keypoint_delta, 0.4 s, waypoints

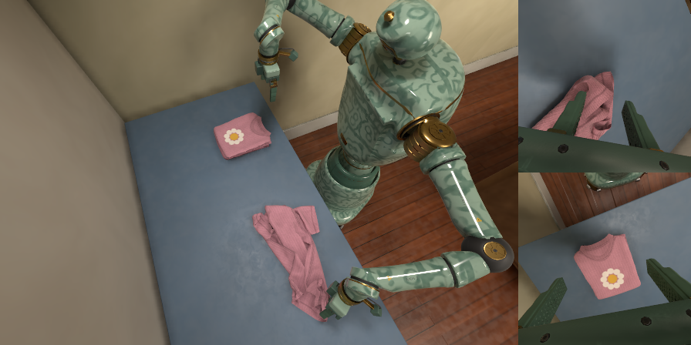R 20 671 711, 0 100 0, 27 0 -96, 110. L 205 903 -29, -29 91 -31, -64 -42 -65, 50. Base. Camera 971, -2 89 46, 100 2 0

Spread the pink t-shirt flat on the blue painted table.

R500500500 L484402518502528559538503523
